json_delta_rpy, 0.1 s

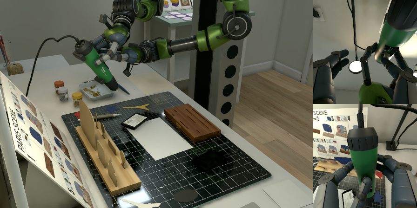R 523 196 241, 81 17 -57, 21 -98 0, 42, tips 0 -29 144, 12 31 146, -12 28 146. L 479 140 240, 97 -5 22, 4 100 5, 75, tips 0 46 146, 12 -46 147, -12 -45 147. Base. Camera 817 1213 634, -40 -78 -47, -89 46 0

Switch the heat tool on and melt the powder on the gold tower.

{"right": {"grip": 0.21}, "left": {"position": {"x": -1.6, "y": -0.4, "z": -2.8}}}
